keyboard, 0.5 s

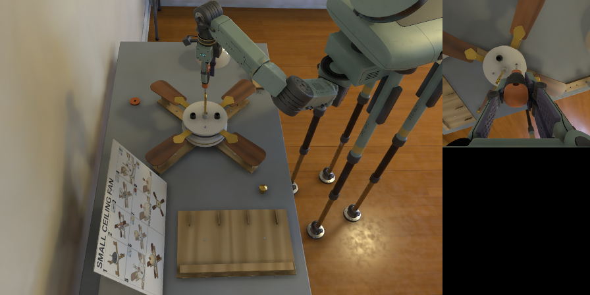R -3 986 1081, 0 100 0, 33 0 94, 31. Base. Camera 2042, 4 79 61, 100 -5 0

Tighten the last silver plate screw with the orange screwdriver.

> w4 q64 x5
